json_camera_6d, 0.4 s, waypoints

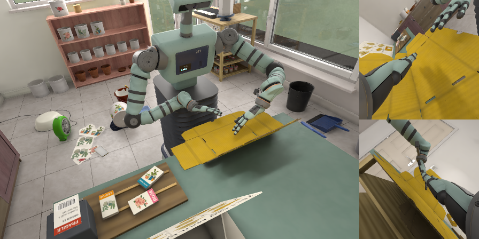R 166 10 1092, 54 84 5, 47 -25 -85, 25, tips 47 87 63, 23 120 81, 4 129 86. L 315 36 976, 9 79 60, 85 -37 37, 25, tips 47 -87 63, 23 -121 81, 4 -129 86. Base. Camera 1467, -9 -79 -60
{"right": {"position": [0.166, 0.010, 1.092], "rotation": [0.705, -0.476, 0.526, 0.465, -0.250, -0.849], "gripper": 0.025, "thumb": [0.047, 0.087, 0.063], "index": [0.023, 0.120, 0.081], "middle": [0.004, 0.129, 0.086]}, "left": {"position": [0.315, 0.036, 0.976], "rotation": [-0.516, -0.483, 0.708, 0.852, -0.374, 0.365], "gripper": 0.025, "thumb": [0.047, -0.087, 0.063], "index": [0.023, -0.121, 0.081], "middle": [0.004, -0.129, 0.086]}, "base": [0.000, 0.000, 0.000]}

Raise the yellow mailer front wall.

{"right": {"position": [0.166, 0.010, 1.092], "rotation": [0.704, -0.476, 0.527, 0.467, -0.249, -0.849], "gripper": 0.024, "thumb": [0.047, 0.087, 0.063], "index": [0.023, 0.120, 0.082], "middle": [0.004, 0.129, 0.086]}, "left": {"position": [0.312, 0.037, 0.976], "rotation": [-0.514, -0.481, 0.710, 0.853, -0.370, 0.367], "gripper": 0.025, "thumb": [0.047, -0.087, 0.063], "index": [0.023, -0.121, 0.081], "middle": [0.004, -0.129, 0.085]}, "base": [0.000, 0.000, 0.000]}
